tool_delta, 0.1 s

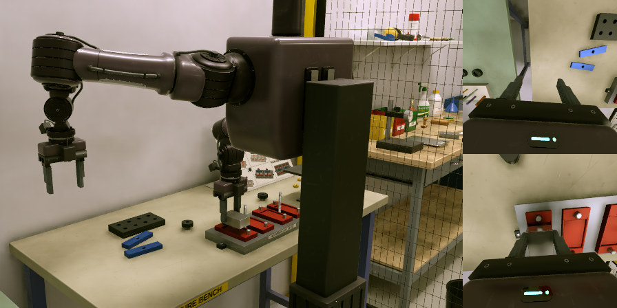R 5 567 1417, 0 100 1, 68 -1 73, 50. L -434 397 1187, 0 100 0, 74 0 67, 72. Base. Camera 1500, 0 25 97, 100 -1 0

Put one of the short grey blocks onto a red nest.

R499501504501499500490 L500500500 B500500500
